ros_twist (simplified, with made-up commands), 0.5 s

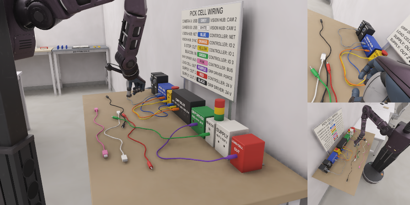R 242 -398 127, 5 13 -99, 96 -28 2, 12, tips 14 22 91, 15 57 92, 5 36 62, -8 34 55, -18 33 50. Base. Camera -749 -640 417, 94 15 -30, 15 -99 -2

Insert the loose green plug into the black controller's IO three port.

twist: {linear: {x: 0.063, y: 0.116, z: -0.124}, angular: {x: 0.43, y: -0.15, z: -0.41}}
gripper: {position: 0.011}
thumb: {thumb_x: 0.000, thumb_y: 0.000, thumb_z: 0.000}
index: {index_x: 0.000, index_y: 0.000, index_z: 0.000}
middle: {middle_x: 0.000, middle_y: 0.000, middle_z: 0.000}
ring: {ring_x: 0.000, ring_y: 0.000, ring_z: 0.000}
little: {little_x: 0.000, little_y: 0.000, little_z: 0.000}
cmd_vel: {linear: {x: 0.000, y: 0.000}, angular: {z: 0.000}}
